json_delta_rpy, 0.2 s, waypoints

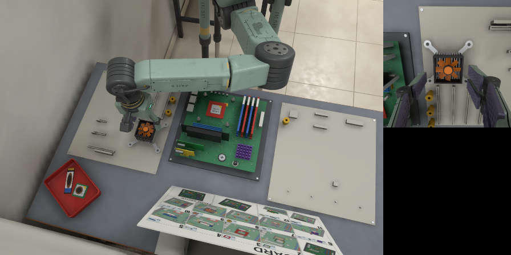R 670 -188 862, -1 0 -100, 0 -100 0, 70. Base. Camera 1014 102 1681, -40 -16 -90, -24 97 -7

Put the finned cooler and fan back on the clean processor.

{"arm": {"position": {"x": 4.6, "y": -2.6, "z": -0.7}, "rotation": {"roll": -0.3, "pitch": -0.5, "yaw": 0.0}}, "base": {"forward": 0.1, "left": 0.0, "turn_left": 0.0}}
